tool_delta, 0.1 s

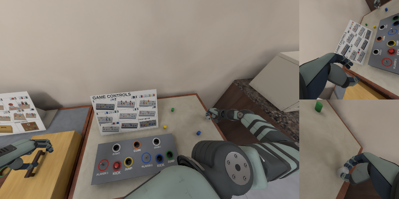R 467 684 410, 0 100 0, -18 0 98, 16, tips 13 25 104, 20 54 105, 6 54 105, -8 34 53. L -370 387 74, 0 100 0, -35 0 -94, 34, tips 13 -16 104, 20 -63 106, 6 -63 105, -8 -34 56. Base. Head -30 49. Camera 1519, 0 76 65, 100 0 0

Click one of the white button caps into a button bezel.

R501500499500500500485t502517494i499491497m499491496r500500498 L500500500500500500499t500501500i500500500m500500500r500500499 B500500500
